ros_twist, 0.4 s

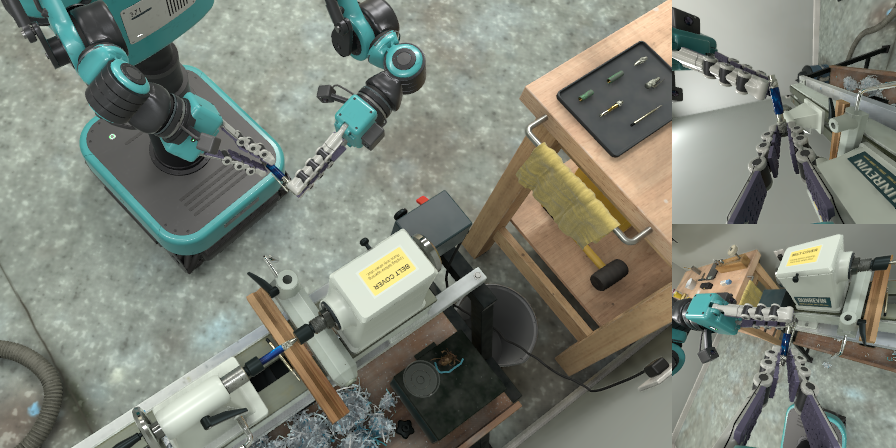R 601 -154 241, 49 50 -71, 0 -82 -57, 10. L 670 -127 224, 5 -96 -26, -7 25 -96, 11. Camera 1027 -471 1198, -25 32 -91, 70 71 5

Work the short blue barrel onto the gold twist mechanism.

right_twist: {linear: {x: 0.000, y: 0.000, z: 0.000}, angular: {x: 0.00, y: 0.00, z: 0.00}}
right_gripper: {position: 0.000}
left_twist: {linear: {x: 0.000, y: 0.000, z: 0.001}, angular: {x: 0.01, y: -0.02, z: 0.02}}
left_gripper: {position: 0.030}
